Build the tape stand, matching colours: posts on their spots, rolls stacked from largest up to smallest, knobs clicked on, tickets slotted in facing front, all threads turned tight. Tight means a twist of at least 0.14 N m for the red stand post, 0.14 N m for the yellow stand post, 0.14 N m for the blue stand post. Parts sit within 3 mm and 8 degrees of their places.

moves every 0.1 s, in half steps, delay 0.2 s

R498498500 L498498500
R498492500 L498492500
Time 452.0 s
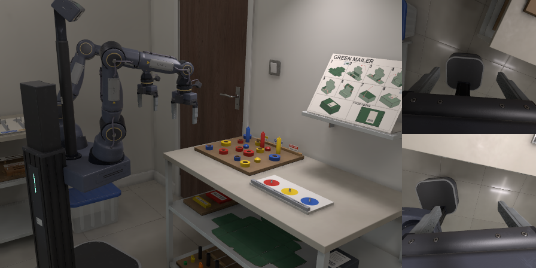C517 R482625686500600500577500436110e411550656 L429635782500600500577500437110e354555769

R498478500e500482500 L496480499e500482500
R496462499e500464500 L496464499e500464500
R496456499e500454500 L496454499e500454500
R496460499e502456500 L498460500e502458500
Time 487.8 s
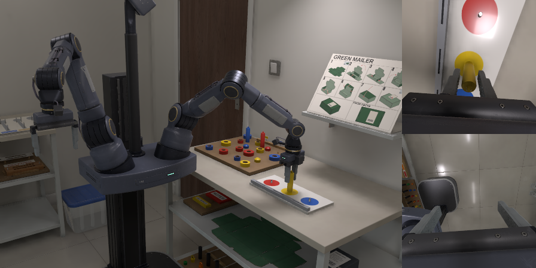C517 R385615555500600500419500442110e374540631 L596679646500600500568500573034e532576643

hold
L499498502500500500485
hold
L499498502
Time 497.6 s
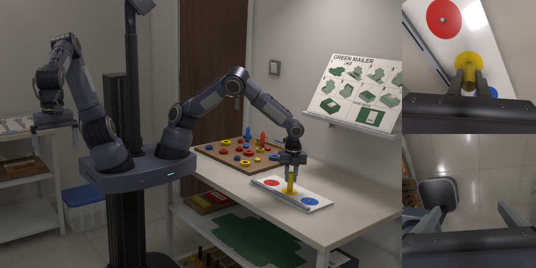C517 R385615555500600500419500442110e374540631 L597679646501600500600499495023e535572650

L495498503499612502500
L495498503499610502500
L495498503501612502500
L495498503501610502500
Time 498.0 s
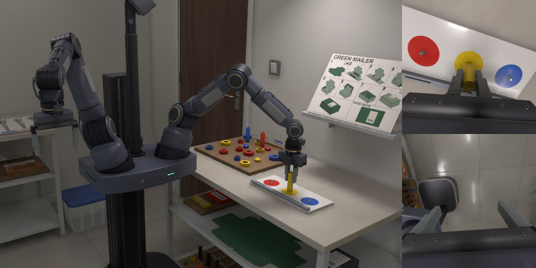C517 R385615555500600500419500442110e374540631 L597679646501600500567499426023e538569658

L495498503501608502500
L495498503501610502500
L497498503501612502500
L496498505501610502500
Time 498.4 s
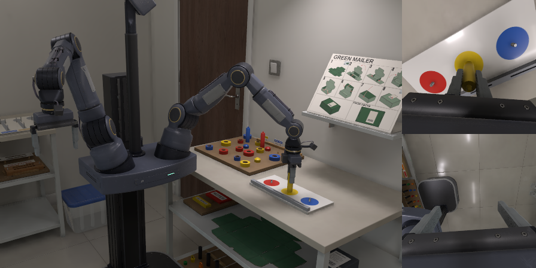C517 R385615555500600500419500442110e374540631 L597679645501600499484500401023e541569667

L496498505502610501500
L496498505502612501500
L496498505502610501500
L498498506502612501500
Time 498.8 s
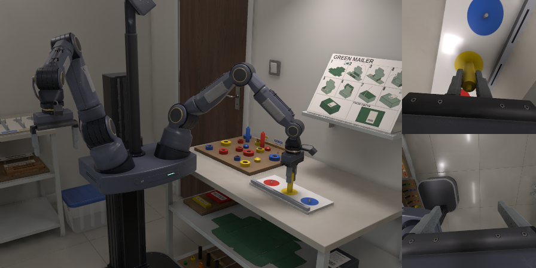C517 R385615555500600500419500442110e374540631 L597679645500600499425500434023e543569672

L498498506502612501500
L498498506502610501500
L498498506502610501500
L499498504502610501500
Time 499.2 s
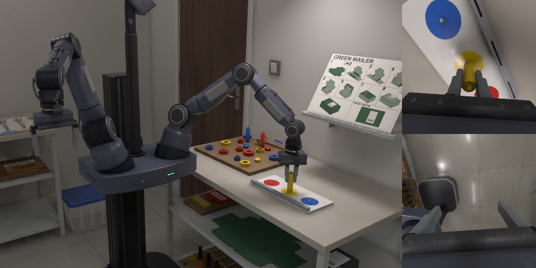C517 R385615555500600500419500442110e374540631 L596679645500600499400500507023e546570678

L499498504502612499500
L499498504501612498500
L501498504500610500500
L501500504500610500500
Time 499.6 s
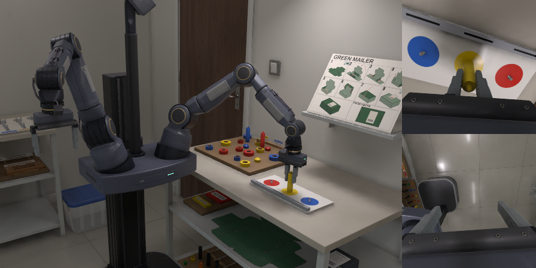C517 R385615555500600500419500442110e374540631 L596679645500600499435500576023e548572683

L499498504501594498500
L499498502501572498500
L499498502500552500500
L499498502500536500500
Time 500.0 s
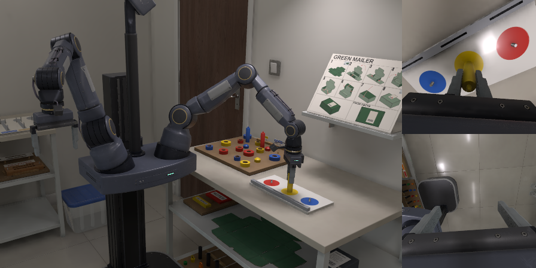C517 R385615555500600500419500442110e374540631 L596679645500600500502500600023e550574688

L499498502501522498500
hold
hold
L499498502500502500511
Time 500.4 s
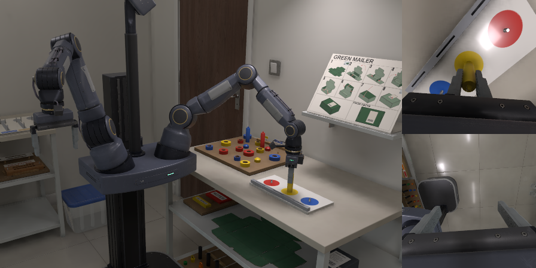C517 R385615555500600500419500442110e374540631 L596679645500600500530500595023e551575690

hold
hold
hold
hold
hold
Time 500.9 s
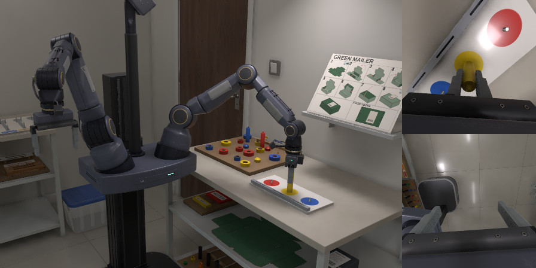C517 R385615555500600500419500442110e374540631 L596679645500600500531500595028e551575690

hold
L498472501
L497440503
L497410511500498500500
L494400521500496500504
